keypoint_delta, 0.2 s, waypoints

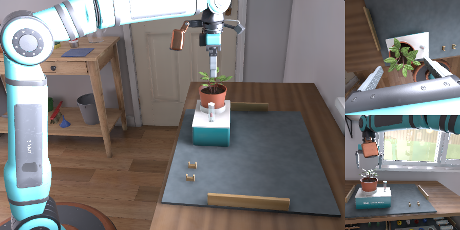R 116 385 1032, -1 100 0, -10 0 -100, 110. Camera 633, -3 48 88, 100 6 0

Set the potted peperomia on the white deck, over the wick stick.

R454440481502501498502499498
